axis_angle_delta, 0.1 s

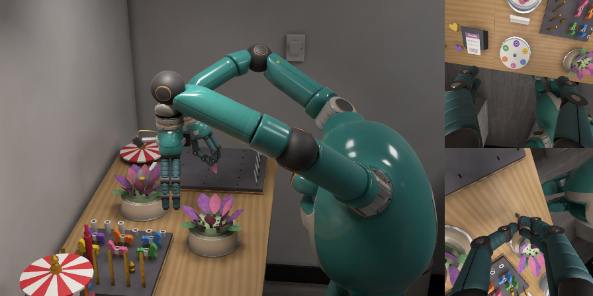R 433 -221 192, -36 8 -93, -81 47 35, 0, tips 0 -9 145, 12 8 147, -12 8 147. L 489 375 441, 0 1 -100, 0 -100 -1, 126, tips 0 75 145, 12 -74 147, -12 -74 147. Base. Camera 344 1600 1148, 2 -89 -45, -100 -2 -2

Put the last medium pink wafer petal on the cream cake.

right position: 1.2 6.0 0.8; rotation: -0.18 0.08 -0.98 3.6; gripper: 0.0; thumb: 0.0 0.3 -0.1; index: 0.0 -0.3 -0.1; middle: 0.0 -0.3 -0.1
left position: 0.0 0.0 0.0
base: 0.0 0.0 0.0
